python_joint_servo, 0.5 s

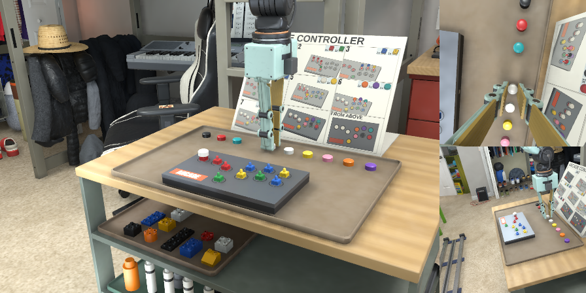R joints -11 62 75 0 42 -78, 958 188 34, 0 0 -100, 100 -1 0, 23. Torso joints 150. Camera 35 -286 418, 77 53 -36, 55 -83 -4
arm.servo_j([-0.199, 1.088, 1.316, 0.002, 0.737, -1.364])
arm.gripper.move(0.023)
torso.move(0.150)

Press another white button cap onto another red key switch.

arm.servo_j([-0.220, 0.971, 1.463, 0.002, 0.708, -1.344])
arm.gripper.move(0.000)
